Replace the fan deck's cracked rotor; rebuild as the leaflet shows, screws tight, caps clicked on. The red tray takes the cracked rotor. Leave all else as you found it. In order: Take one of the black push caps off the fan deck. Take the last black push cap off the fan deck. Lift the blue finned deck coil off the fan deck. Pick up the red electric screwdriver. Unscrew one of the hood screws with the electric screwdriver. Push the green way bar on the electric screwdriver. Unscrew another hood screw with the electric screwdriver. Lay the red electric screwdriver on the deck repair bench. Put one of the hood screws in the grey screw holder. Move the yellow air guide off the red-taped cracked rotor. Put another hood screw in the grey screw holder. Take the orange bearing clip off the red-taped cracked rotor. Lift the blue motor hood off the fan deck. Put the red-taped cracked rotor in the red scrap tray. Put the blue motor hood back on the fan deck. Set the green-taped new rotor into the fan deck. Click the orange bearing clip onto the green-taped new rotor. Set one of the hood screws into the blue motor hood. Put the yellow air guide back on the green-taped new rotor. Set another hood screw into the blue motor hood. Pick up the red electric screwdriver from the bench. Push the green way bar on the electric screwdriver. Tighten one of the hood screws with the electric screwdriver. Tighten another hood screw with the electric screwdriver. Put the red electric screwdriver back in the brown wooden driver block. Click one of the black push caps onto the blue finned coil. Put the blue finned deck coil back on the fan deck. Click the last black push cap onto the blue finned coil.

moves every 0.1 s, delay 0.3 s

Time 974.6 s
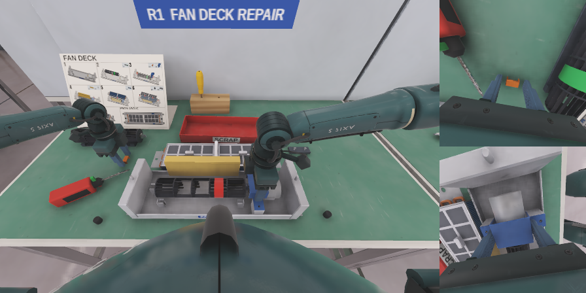C547 R526608311500600500501500400069e598531302 L411621345500600499501501600044e380543280 E500547

hold
hold
hold
hold
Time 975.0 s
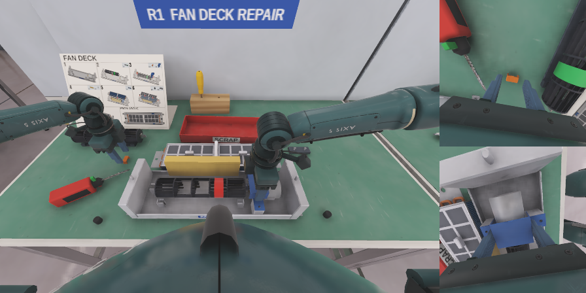C547 R526608311500600500501500400068e598531302 L411618345500600499501501600044e379543280 E500547

R500495500
R500487500
R502477501e503485496
R506469501
R519465504
R534467508
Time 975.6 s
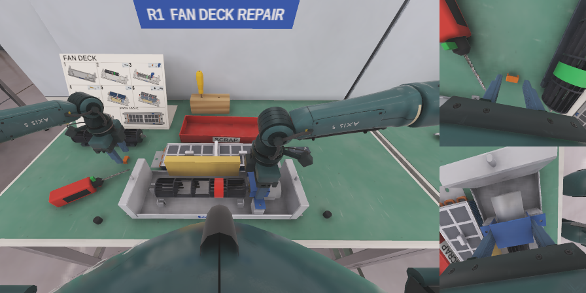C547 R527603311500600500501500400068e598528301 L411618345500600499501501600044e379543280 E500547

R544476510
R549485511
R552492513
R553498513e527505466
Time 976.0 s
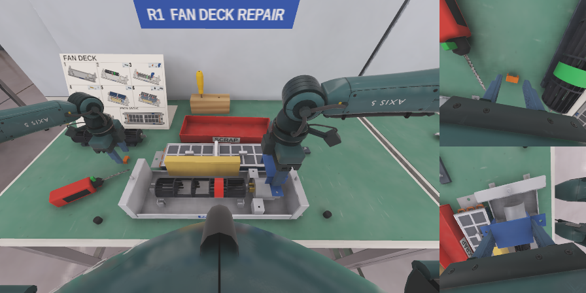C547 R542589315500600501501501400068e610523291 L411618345500600499501501600044e379543280 E500547

R552505512499501500500
R550513512
R545525510500500499500
R538535509
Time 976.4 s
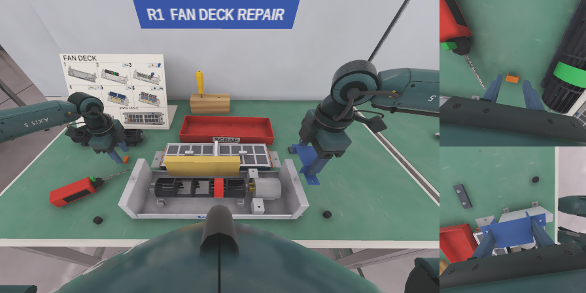C547 R562588320499600500501500400068e623526276 L411618345500600499501501600044e379543280 E500547

R528543507
R518547504
R509543502e498510505
R503536500e496506508
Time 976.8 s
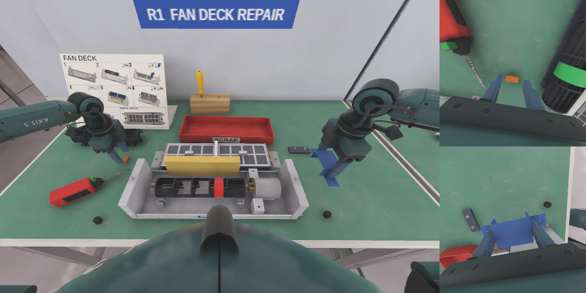C547 R580605324500600500501500400068e628533269 L411618345500600499501501600044e379543280 E500547

R501525500
R500517500
R500510500
R500507500
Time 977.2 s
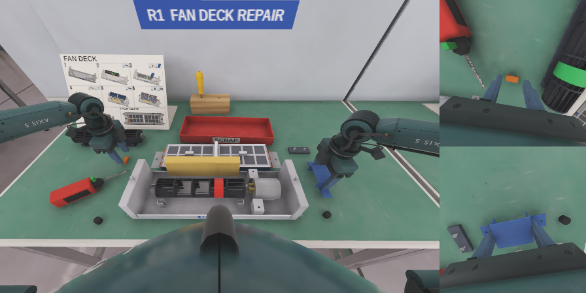C547 R582619325500600500501500400068e627536271 L411618345500600499501501600044e379543280 E500547

hold
hold
R500502500500500500500
R499501500500500500522
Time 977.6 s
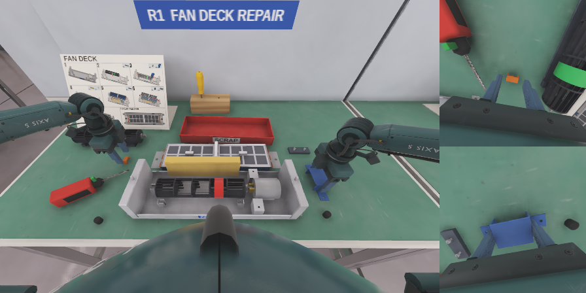C547 R582621325500600501501501400068e627537272 L411618345500600500501500600044e379543280 E500547

hold
R500500500
hold
R500498500
R499495500
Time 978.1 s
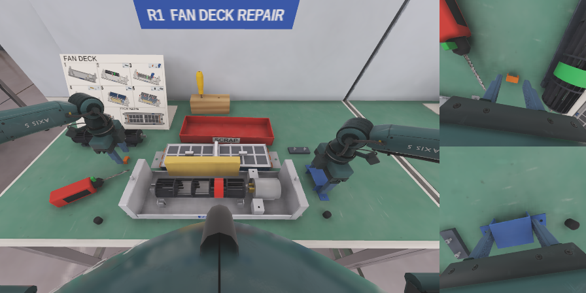C547 R581621325500600501501501400090e626537272 L411618345500600499501501600044e379543280 E500547

R500490500
R500480500
R499470500
R495460499
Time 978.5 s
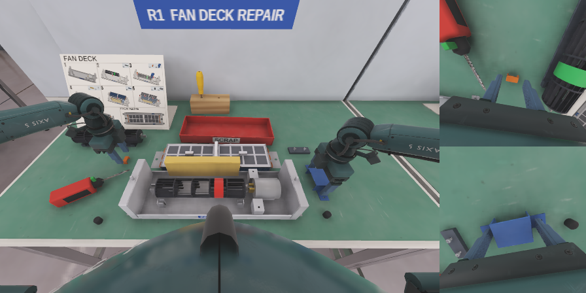C547 R581620325500600501501501400090e627537271 L411618345500600499501501600044e379543280 E500547

R488454499
R475457497
R463464495500500500488e490485517
R455474494e484484525
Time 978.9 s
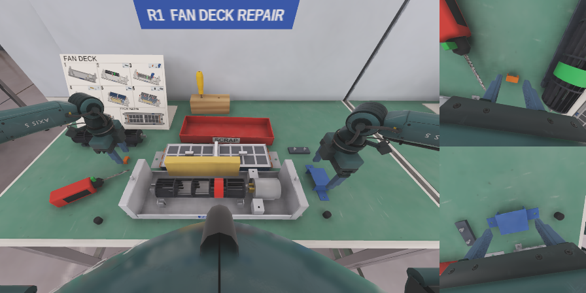C547 R580605325500600501501501400090e628533268 L411618345500600499501501600044e379543280 E500547

R450482494e480486530
R447490493e474486534
R446496492
R446500492
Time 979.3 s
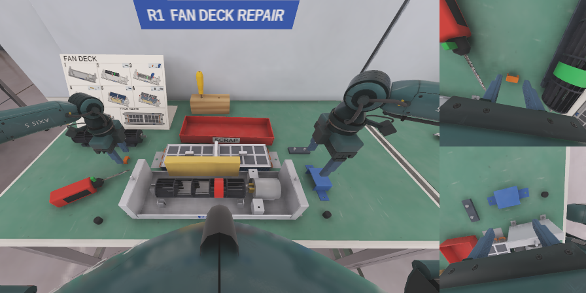C547 R563591322501600501501501400078e621526278 L411618345500600499501501600044e379543280 E500547

R446502493
R446504493
R446506492e457496530
R446506492
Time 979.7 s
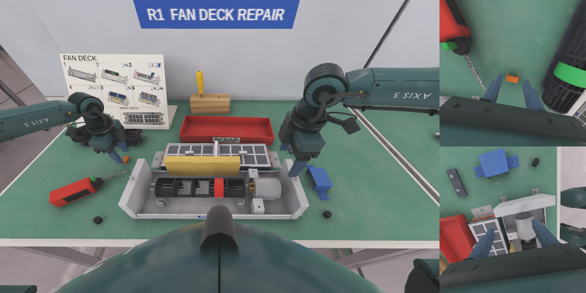C547 R540589318501600501501501400078e607522294 L411618345500600499501501600044e379543280 E500547

R447506492
R447508492
R449509493
R456510494
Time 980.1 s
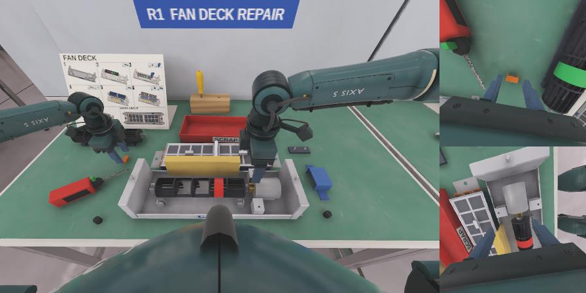C547 R516591315501600500501500400078e586521306 L411618345500600499501501600044e379543280 E500547

R465510495
R478510497e478504504
R489509499e488503502
R496505500e496502501
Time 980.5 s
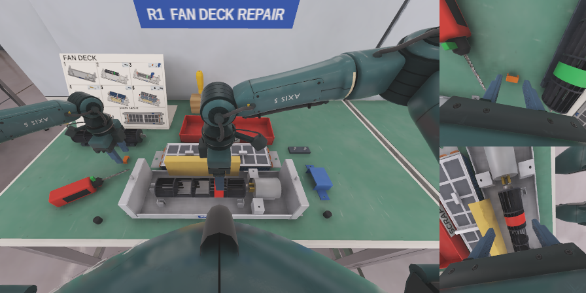C547 R496595311501600500501500400078e567524312 L411618345500600499501501600044e379543280 E500547

hold
hold
hold
hold
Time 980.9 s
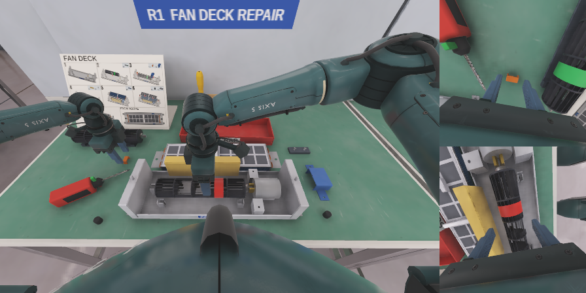C547 R491599311500600500501500400078e564526312 L411618345500600499501501600044e379543280 E500547

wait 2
R500508499500501500500
R500515499
R501520500
R501522500
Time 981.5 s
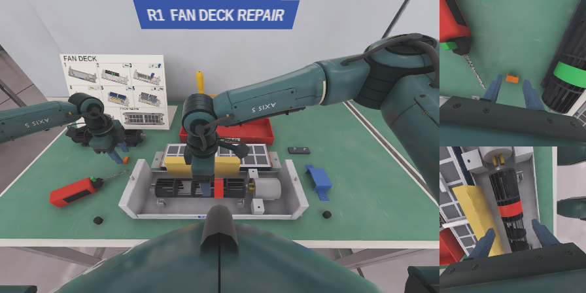C547 R491600311500600500500500400078e564526313 L411618345500600499501501600044e379543280 E500547

R500524500
R500522500
R500517500
R500511500
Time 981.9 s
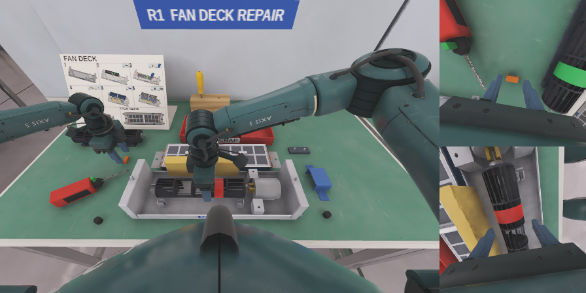C547 R491610311500600500500500400078e563532313 L411618345500600499501501600044e379543280 E500547

R500505500
hold
R500500500
R500500500500500500460
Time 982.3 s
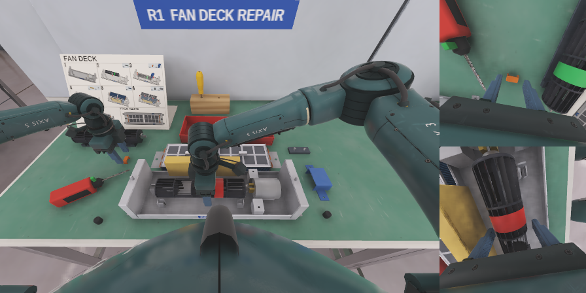C547 R491615311500600500500500400078e562535313 L411618345500600499501501600044e379543280 E500547

R500500500500500500460
R500500500500500500460
R500500500500500500460
R500500500499500500460
R500500499500500500490
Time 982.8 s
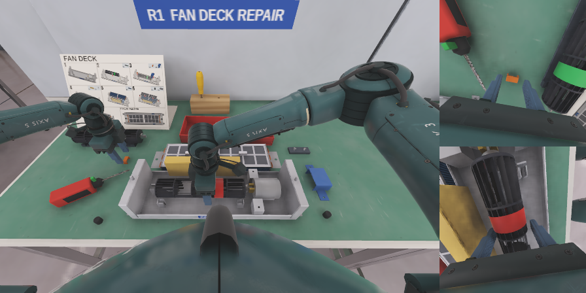C547 R491615311500600500500500400062e562535313 L411618345500600499501501600044e379543280 E500547

R500500500500500500490
R500500499500500500490
hold
hold
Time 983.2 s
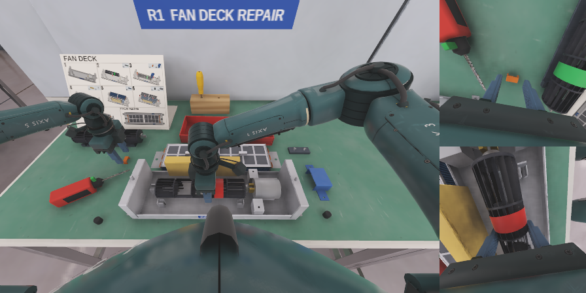C547 R491615311500600500500500400057e562535313 L411618345500600499501501600044e379543280 E500547

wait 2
R500496500
R500491500
R499483500
R499476501
R501469505500501500500
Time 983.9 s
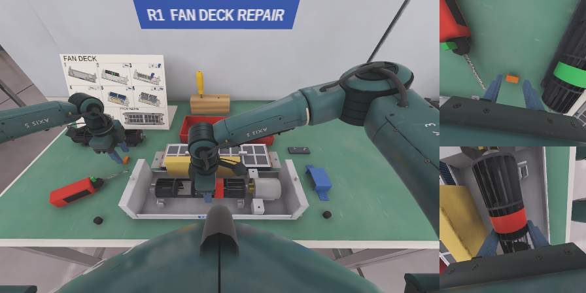C547 R491613311500600500500500400057e562534313 L411618345500600499501501600044e379543280 E500547

R502464511501501500500
R506466524502501500500
R510473537503500500500
R513483545503500500500e510491497
